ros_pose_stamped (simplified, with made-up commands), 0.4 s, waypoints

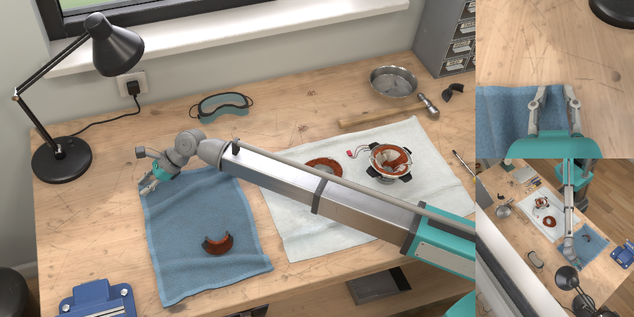R 669 807 834, -2 74 -67, 100 0 -2, 26. Camera -231 795 1990, 61 -18 -77, -28 -96 -1
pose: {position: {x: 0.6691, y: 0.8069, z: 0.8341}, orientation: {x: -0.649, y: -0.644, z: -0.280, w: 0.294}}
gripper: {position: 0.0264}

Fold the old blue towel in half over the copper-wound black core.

pose: {position: {x: 0.6704, y: 0.8047, z: 0.8331}, orientation: {x: -0.646, y: -0.647, z: -0.281, w: 0.292}}
gripper: {position: 0.0113}
